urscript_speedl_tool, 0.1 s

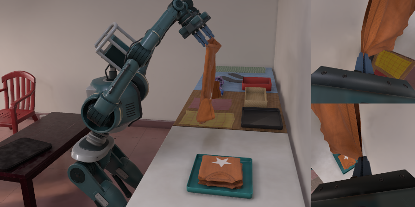R 216 232 1579, 62 77 -16, 75 -64 -20, 3. L 283 232 1823, 62 77 -18, -74 64 20, 3. Base. Camera 781, -1 31 95, 100 3 0

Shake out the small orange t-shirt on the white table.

speedl(in_tool([0.005, -0.102, 0.003, 0.00, 0.00, 0.00]), a=5) # right
rq_move(250) # right
speedl(in_tool([-0.002, 0.100, 0.002, 0.00, 0.00, 0.00]), a=5) # left
rq_move(252) # left
set_base([0.000, 0.000, 0.00])
